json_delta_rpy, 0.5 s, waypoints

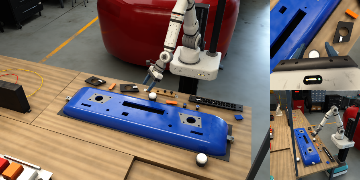R 504 -181 125, 36 -42 -83, -76 -65 0, 66. Base. Camera 1667 211 1060, -73 -30 -62, -36 93 -2

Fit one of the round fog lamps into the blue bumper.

{"arm": {"position": {"x": -26.2, "y": 45.6, "z": -30.0}, "rotation": {"roll": -0.1, "pitch": -0.4, "yaw": 6.4}, "grip": 0.64}, "base": {"forward": 0.0, "left": -0.1, "turn_left": 0.0}}
